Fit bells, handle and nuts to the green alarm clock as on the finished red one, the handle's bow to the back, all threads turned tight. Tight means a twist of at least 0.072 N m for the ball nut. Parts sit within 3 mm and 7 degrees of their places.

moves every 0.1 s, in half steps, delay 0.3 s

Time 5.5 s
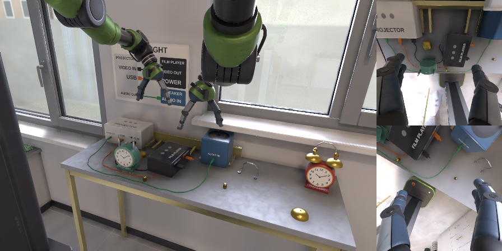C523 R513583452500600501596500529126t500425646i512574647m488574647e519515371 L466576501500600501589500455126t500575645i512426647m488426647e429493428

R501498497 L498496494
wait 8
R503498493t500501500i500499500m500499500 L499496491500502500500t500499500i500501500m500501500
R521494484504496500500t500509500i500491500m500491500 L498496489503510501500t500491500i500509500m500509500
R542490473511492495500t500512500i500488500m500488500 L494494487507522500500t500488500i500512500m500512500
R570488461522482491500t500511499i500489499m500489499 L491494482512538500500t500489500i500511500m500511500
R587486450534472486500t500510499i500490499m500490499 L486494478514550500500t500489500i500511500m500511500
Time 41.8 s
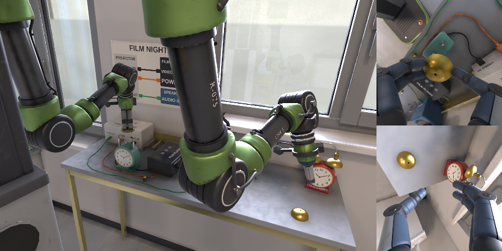C523 R597603413548579539516449584052t500465646i512534647m488534647e512567347 L439604483503599484474517595044t500530629i512469631m488469631e408570400

L482532496
L494526497
L499518499
hold
L499504499
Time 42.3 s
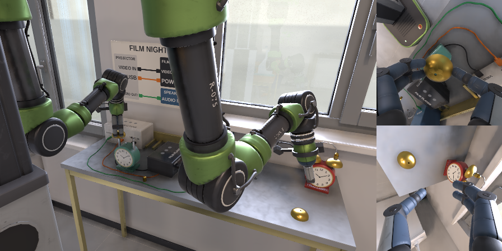C523 R597603413548579539516449584052t500465646i512534647m488534647e512567347 L431610481502598483474517595044t500530629i512469631m488469631e405570395

hold
hold
hold
hold
L500500497500500497500
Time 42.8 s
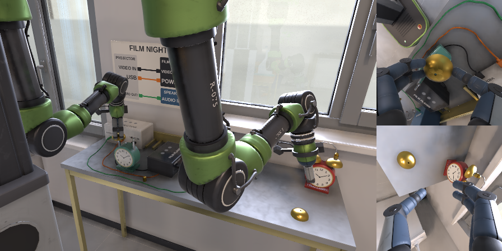C523 R597603413548579539516449584052t500465646i512534647m488534647e512567347 L431612481502598483474517595044t500530629i512469631m488469631e405570394

L500504497
L500508497
L500512497
L500512497
L499498499
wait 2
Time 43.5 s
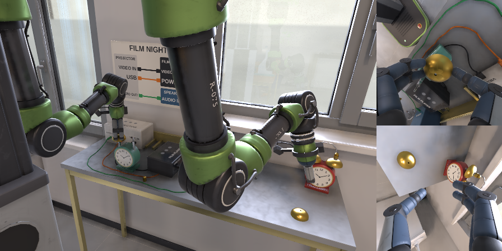C523 R597603413548579539516449584052t500465646i512534647m488534647e512567347 L431614481503598483474518595044t500530629i512469631m488469631e404570394

hold
hold
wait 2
L501502499
L501506499
L500508497
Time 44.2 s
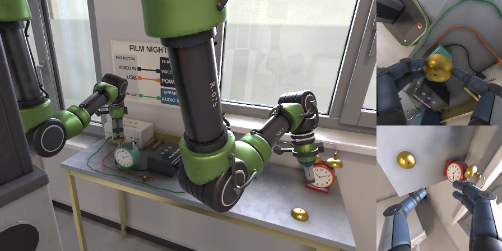C523 R597603413548579539516449584052t500465646i512534647m488534647e512567347 L431613481503598483474518595044t500530629i512469631m488468631e404570394

L499510499
L499510499
L499510499
L499508499
L499508499
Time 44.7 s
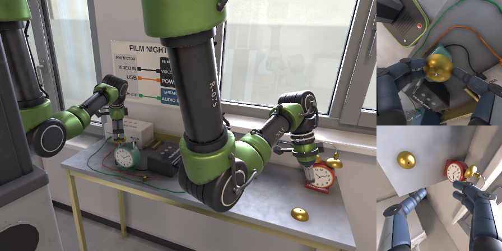C523 R597603413548579539516449584052t500465646i512534647m488534647e512567347 L431615481503598483474518595044t500530629i512469631m488468631e404570394

L499508499
L500508497
L500506497
hold
hold
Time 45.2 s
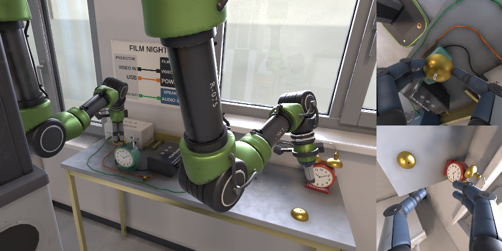C523 R597603413548579539516449584052t500465646i512534647m488534647e512567347 L431617481503598483474518595044t500530629i512469631m488468631e404570394

L499498499
hold
hold
hold
hold
hold
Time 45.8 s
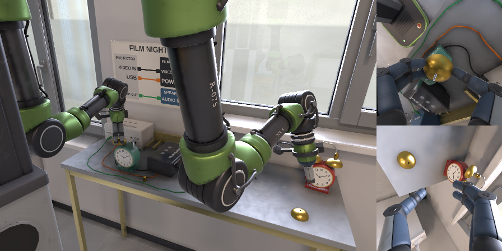C523 R597603413548579539516449584052t500465646i512534647m488534647e512567347 L431617481503598483474518595044t500530629i512469631m488468631e404570393

L499500499500502500500t500495498i500504499m500505498
Lt500499500i500501500m500501500
Lt500501500i500499500m500499502
Lt500502501i500497502m500497504
hold
Lt500501500
Lt500501500
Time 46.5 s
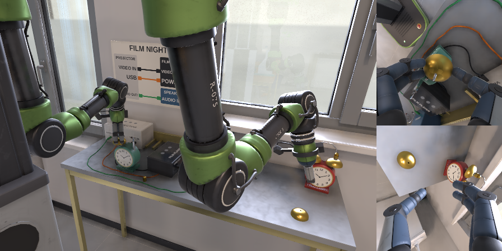C523 R597603413548579539516449584052t500465646i512534647m488534647e512567347 L431617481503598483475518595046t500531629i512468631m488467632e404570393

hold
Rt500494502i500506501m500506501
Rt500481503i500518502m500518502
Rt500470502i500527502m500527502
Rt500471499i500532498m500532498
Rt500479497i500523497m500523497
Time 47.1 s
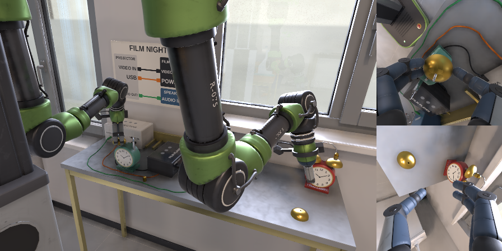C523 R597603413548579539516449584055t500464646i512535647m488535647e512567347 L431617481503598482475518595050t500533630i512466633m488465635e404570393

Rt500488497
hold
hold
R499514496491494503500t500503500i500496500m500496500 L500484497
R497530494483488505500t500512500i500488500m500488500 L499468499t500504506i500496505m500496506
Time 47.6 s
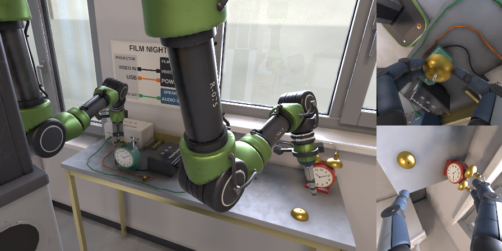C523 R597603413548579539516449584126t500427646i512572647m488572647e512567347 L431617481503598483475518595050t500533630i512466633m488465635e404570393

R496544493473478510500 L499444499503496500500t500510515i500488514m500488512
R497548491467472515500t500510499i500490499m500490499 L497432500504490501500t500513514i500489512m500491510
R499548493464468518500t500510499i500490499m500490499 L492432500514474506500m500495505
R499546493463466519500t500511500i500489500m500489500 L487444501521458507500
R499544493463464519500t500512500i500488500m500488500 L483462500528446509500
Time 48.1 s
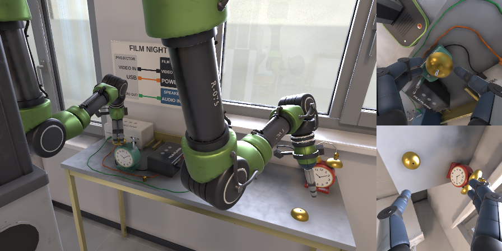C523 R596607412543583535512456589111t500435646i512563647m488563647e514567348 L431613481503598483474517595061t500538637i512460640m488459642e404570394

R499542493464462521500t500512498i500488497m500488497 L482472501532442507500
R499542493467462521500t500511493i500488492m500488492 L480480500532440505500
R497544494470462524500t500513487i500491491m500491491 L479484501533440502500
R497544494473464524500t500506493i500495493m500495493 L480486503534440498500
R497542494477468522500t500505494i500496494m500496494 L480490503535442496500
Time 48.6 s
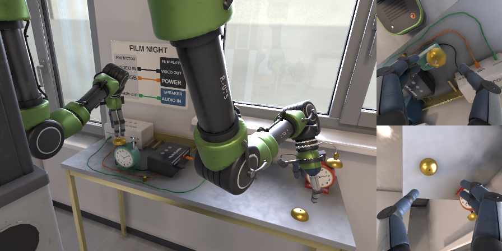C523 R596618411523595519492482598077t500452645i512546646m488546646e521563356 L428602482501600499447501585076t500547645i512454647m488454647e403570391

R497536494483476517500t500504500i500497499m500497499 L480492503535442493500
R497528494487482513500t500501497i500499497m500499497 L479492501535442491500
R499520496493490507500t500504498i500497499m500497499 L476492501534442486500
R497516497496494504500t500499499i500501500m500501500 L477492503534444483500
Rt500499499i500501499m500501499 L479494504533452482500
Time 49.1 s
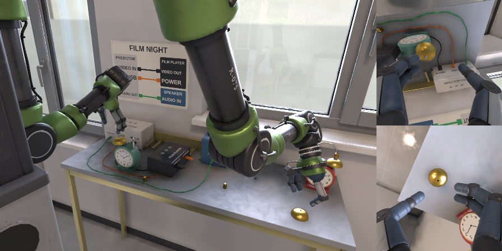C523 R595628409503600503469498595052t500465634i512534635m488534635e528559363 L424599483498597525416485551076t500547645i512454647m488454647e401570387

Ri500501499m500501499 L479496504530458485500
L483496503521470488500
L486496503516478490500
L489496503510486493500
L490496501
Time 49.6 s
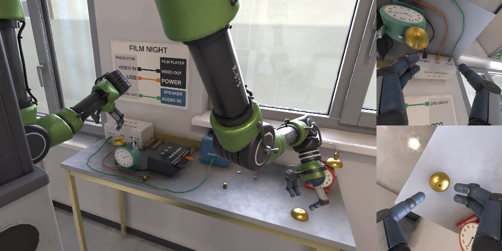C523 R595631409500600500464500593052t500465632i512534634m488534634e529557365 L420597485494588547401488511076t500547645i512454647m488454647e399570383

L494496500503496497500
hold
hold
hold
R500518497
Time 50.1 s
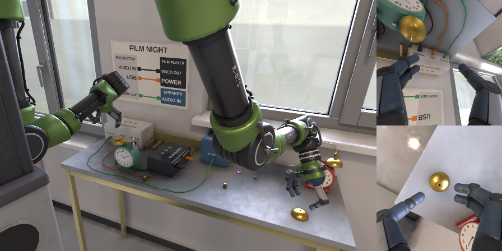C523 R595631409500600500464500593052t500465632i512534633m488534633e529557365 L417597486493585553400492499076t500547645i512454647m488454647e398570382

R500538497
R500554497
R500556497
R500548500
R500534500
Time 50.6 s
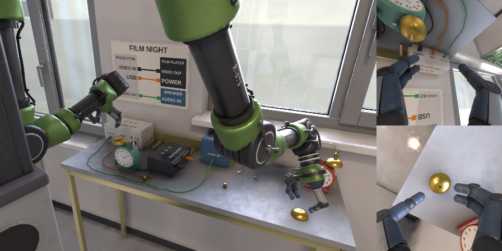C523 R595635409500600500464500593052t500465632i512534633m488534633e530557366 L417597485493585553400493499076t500547645i512454647m488454647e398570382

R499522499
R499512499
R499506499
hold
R499500499
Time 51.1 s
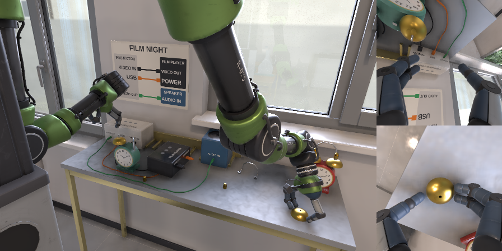C523 R595644409500600500464500593052t500465632i512534633m488534633e533554369 L417597486493585553400493499076t500547645i512454647m488454647e398570382

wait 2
R496498482501510499500t500503497i500497497m500497497
R495498463501522499500t500503499i500498499m500498499
R495500443501534499500t500506498i500495499m500495499
R498498435500538500500t500508496i500494498m500494498
R497500439500536500500t500504498i500497499m500496499
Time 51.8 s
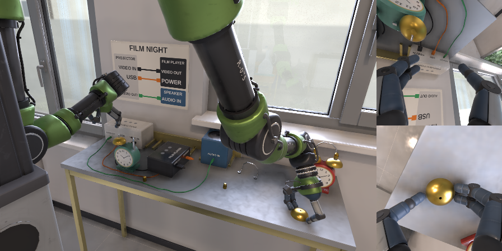C523 R595645408500600500465500594050t500466631i512533633m488533633e533554369 L417597486493585553400493499076t500547645i512454647m488454647e398570382

R496500448500532500500i500497498m500496498
R496500465500522500500t500502500i500497499m500495498
R497500477500514500500t500501500i500498499m500496498
R499500487t500501501i500499500m500497499
Rt500500501
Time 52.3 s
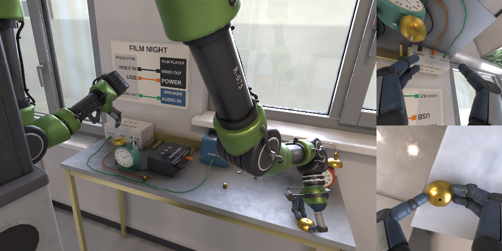C523 R595645396501600501490500599041t500472628i512529631m488531631e531558361 L417597485493585553400493499076t500547645i512454647m488454647e398569382

hold
Ri500500499m500498499
Ri500501500
R499502499501500501500
hold
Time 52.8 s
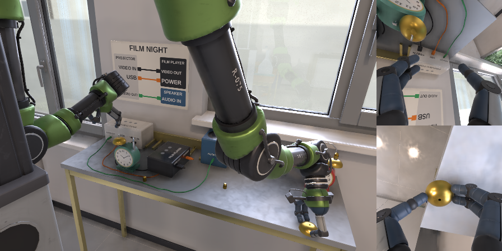C523 R595645393501600500496500600041t500471629i512528630m488530631e531559359 L417597486493585553400493499076t500547645i512454647m488454647e398570382

Rt500499500
R499500499500500500500t500499500m500498500
R500502497t500501500m500499500
R503502494501500501500t500501500i500501500m500501500
R503504494510500502500t500498500i500502500m500502501
R501506496516500502500t500497500i500503501m500503503
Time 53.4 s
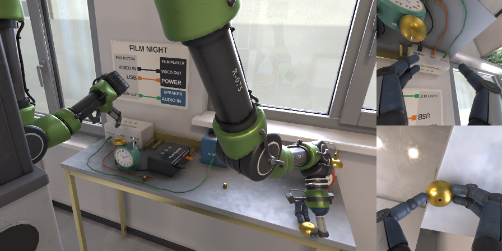C523 R594645393500600501497499600043t500470629i512529630m488531631e531559359 L417597486493585553400493499076t500547645i512454647m488454647e398570382

R499508499518500502500
R499506499517500500500
R499504499511500500500
R499504499508500500500
hold
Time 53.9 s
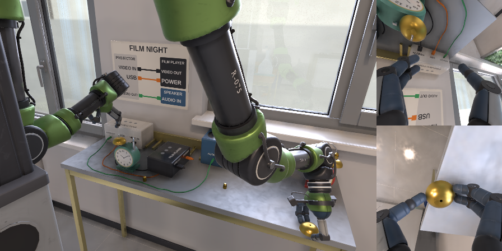C523 R595646393499600508497492600048t500468629i512532631m488534633e530560357 L417597486493585553400493499076t500547645i512454647m488454647e398570382

Rm500501502
hold
Ri500496499m500500501
Ri500495499
Rm500500499
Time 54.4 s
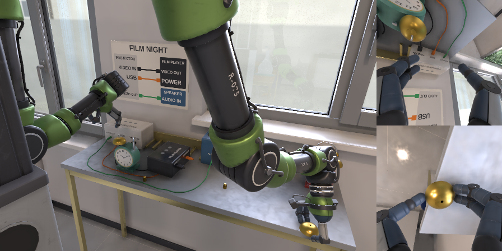C523 R595646393499599514497486599049t500467629i512532631m488534633e528561354 L417597485493585553400493499076t500547645i512454647m488454647e398570382

Rt500503499i500500499m500498499
Rt500507498i500498499m500495499
Rt500511496i500495498m500492498
hold
Rt500509497i500493498m500491497
hold
R499494499
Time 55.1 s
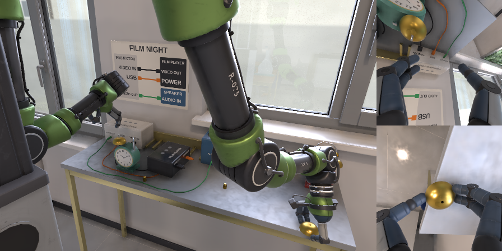C523 R595646393499599514497486599045t500470628i512530630m488533632e528561354 L417597486493585553400493499076t500547645i512454647m488454647e398570382

R497484500
R498474507
R500466517
R501466527
R501470533
R500478528
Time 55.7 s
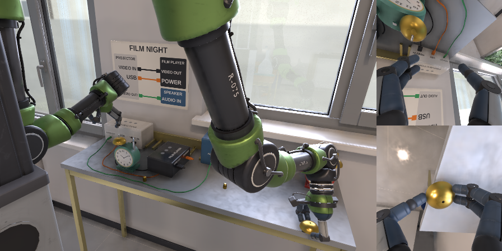C523 R595644394499599514497486599043t500470628i512530630m488532631e528562354 L417597486493585553400493499076t500547645i512454647m488454647e398570382

R498486518
R500490508
hold
hold
hold
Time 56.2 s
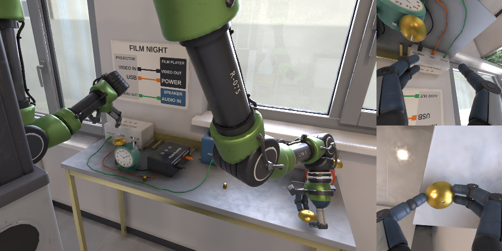C523 R595639399499599514497486599043t500470628i512530630m488532631e529560357 L417597486493585553400493499076t500547645i512454647m488454647e398570382

R484496507499490499500 L487488501506492494500
R469492517499478499500 L477478505511482486500
R446486528496464499500 L469472505519472476500
R430480534496454499500 L467476507524464468500
R416476543496446499500 L469480505529458461500
R407474548496444499500 L470482507530456457500
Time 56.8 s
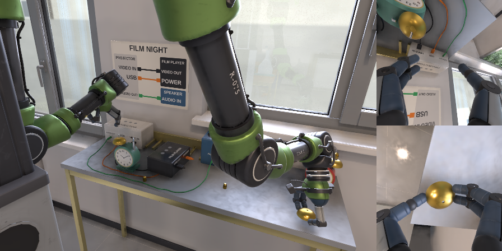C523 R593638401499599513492487599043t500470628i512530630m488532631e527561357 L416595486493583555400495495076t500547645i512454647m488454647e398569382

R402472554497442500500 L473486504527458454500
R396470557496442501500 L474488505526458452500
R389468558496444501500 L476490504523460449500
R383468561497444503500 L476492504522460448500
R380466564499446501500 L476494504520462447500
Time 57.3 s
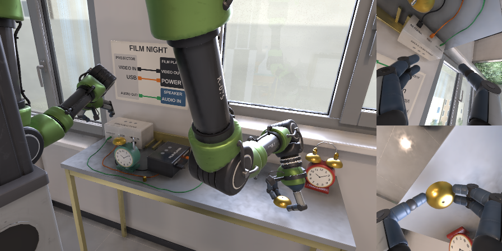C523 R576633410496600509456490589043t500471628i512530630m488532631e516565355 L410590488497572569409527468076t500547645i512454647m488454647e398569377

R380466564500448503500 L474494505519464445500
R380466564500450503500 L476494504516464442500
R380466564500452506500 L476494504515466441500
R380466564500454506500 L477494505511466439500
R380464564500456506500i500492497m500493498 L477494505508468439500
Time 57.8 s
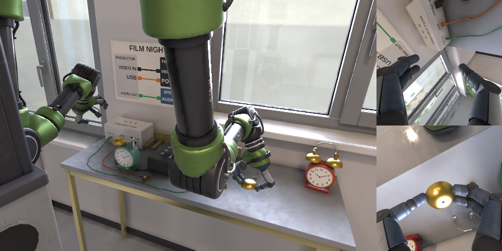C523 R551627423493600504423492564043t500471628i512530630m488532631e506567354 L405589490501560580439564453076t500547645i512454647m488454647e400568372

R380466564501458504500 L477494505505470439500
R380466564501458504500 L477494505502470439500
R380466564501458504500 L477496505499470439500
R380466564500460506500 L477496505498470438500
R382468562500462506500 L477498505495470438500
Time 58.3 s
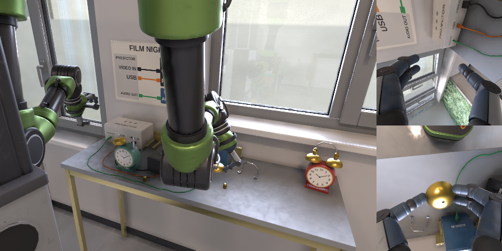C523 R526619437489599500407490534043t500471628i512530630m488532631e501566358 L400588491505552585486585449076t500547645i512454647m488454647e405568370

R382466562501462507500 L477496505492470438500
R382466562503462506500 L477496505488472439500
R380466564503464506500 L477496505485472439500
R380468564503464506500 L477498505484472440500
R380468564501466507500 L476498507481470440500
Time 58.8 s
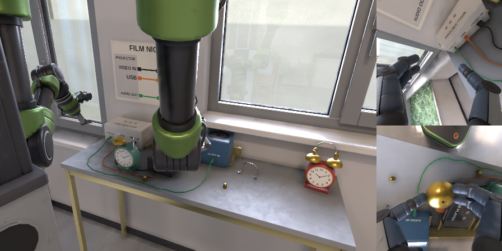C523 R500613451487599496401487505043t500471628i512530630m488532631e494562368 L395587493509551586537578450076t500547645i512454647m488454647e409568375

R380470564503466506500 L476498507480470442500
R380470561503466506500 L476498507478468443500
R379472562504466507500 L476498507477468445500
R380474561504468507500 L474500505474468447500
R388480559504470507500 L473500507475470452500
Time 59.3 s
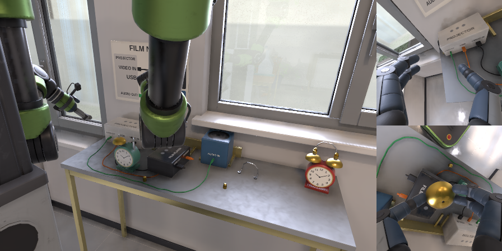C523 R474606466484599493404483479043t500471628i512530630m488532631e485555381 L390587495515556581576546454076t500547645i512454647m488454647e408570383

R399488551503472506500 L476502507476474459500
R425500537503480506500 L479502507483480469500
R453512523501488504500 L484500504488486479500
R479516510501494501500 L487500501493490487500
R491514503 L490500498494494491500
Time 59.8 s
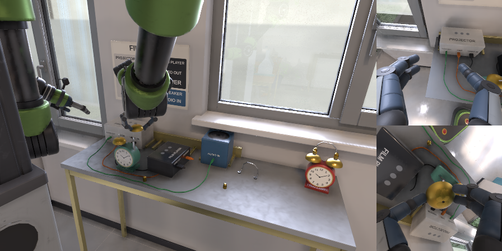C523 R449602479482598491412480456043t500471628i512530630m488532631e473541395 L385588496520564574595505470076t500547645i512454647m488454647e404570390

R499508499 L493500498
hold
R501500499501500501500
Ri500492496m500494499
hold
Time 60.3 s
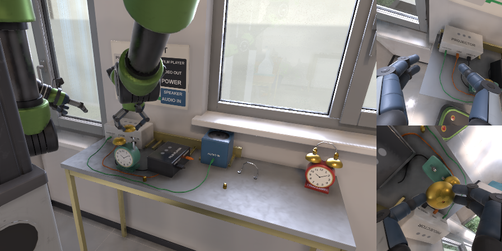C523 R442605482482598490416479451043t500471628i512530630m488532631e469535399 L382588497522567571597492477076t500547645i512454647m488454647e402570393

R501498496
hold
hold
hold
hold
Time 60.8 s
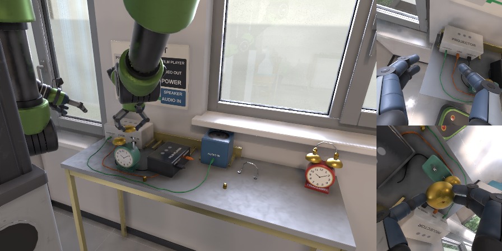C523 R442605483481598490416479451043t500471628i512530630m488532632e469535399 L382588498522567571597492477076t500547645i512454647m488454647e402570393

R501498496 L503498497
R503498494
hold
hold
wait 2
R513500479501500501500
